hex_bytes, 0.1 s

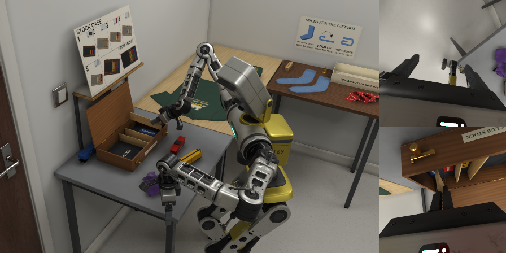R -120 1096 1696, -69 65 31, -42 0 -91, 4. L -25 1038 1028, 0 100 0, -15 0 99, 110. Base. Camera 1199, 3 55 84, 100 -6 0

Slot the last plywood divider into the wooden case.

81C80080F800800800FFF800800800800800800000800800800
